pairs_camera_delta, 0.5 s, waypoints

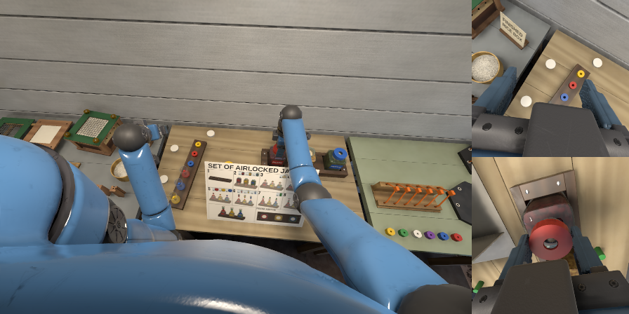R 202 -39 893, 1 51 86, 14 -85 50, 58. L -316 -90 714, -19 -18 97, 96 -24 14, 94. Base. Camera 887, 0 -51 -86

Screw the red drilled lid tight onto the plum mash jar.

R: position x=+0 y=+1 z=+0 rotation rx=+0.1 ry=+18.4 rz=+31.3 grip=-6 | L: position x=+0 y=+0 z=+0 | base forward=+0 left=+0 turn_left=+0.0
